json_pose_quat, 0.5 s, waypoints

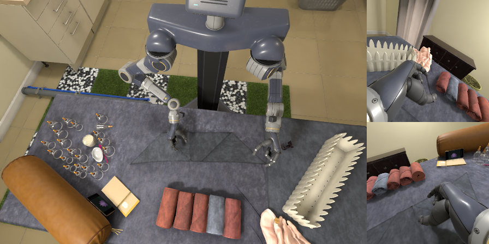R 352 -118 72, 45 59 -67, 80 -61 0, 38, tips 15 10 125, 15 83 126, 6 44 74, -10 40 66, -21 39 60. L 408 281 218, 66 -55 -51, -65 -76 0, 36, tips 15 -11 124, 15 -82 125, 6 -44 74, -10 -40 66, -22 -39 60. Camera 653 18 1135, -38 -13 -92, -16 99 -7
{"right": {"position": [0.352, -0.118, 0.072], "rotation": [0.179, -0.819, -0.406, -0.363], "gripper": 0.038, "thumb": [0.015, 0.010, 0.125], "index": [0.015, 0.083, 0.126], "middle": [0.006, 0.044, 0.074], "ring": [-0.010, 0.040, 0.066], "little": [-0.021, 0.039, 0.060]}, "left": {"position": [0.408, 0.281, 0.218], "rotation": [0.169, 0.815, -0.299, 0.467], "gripper": 0.036, "thumb": [0.015, -0.011, 0.124], "index": [0.015, -0.082, 0.125], "middle": [0.006, -0.044, 0.074], "ring": [-0.010, -0.040, 0.066], "little": [-0.022, -0.039, 0.060]}}

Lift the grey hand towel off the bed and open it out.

{"right": {"position": [0.362, -0.103, 0.014], "rotation": [0.186, -0.814, -0.413, -0.364], "thumb": [0.015, 0.011, 0.125], "index": [0.015, 0.084, 0.126], "middle": [0.006, 0.044, 0.075], "little": [-0.021, 0.040, 0.059]}, "left": {"position": [0.408, 0.282, 0.217], "rotation": [0.169, 0.814, -0.296, 0.471], "ring": [-0.010, -0.040, 0.067], "little": [-0.021, -0.039, 0.060]}}
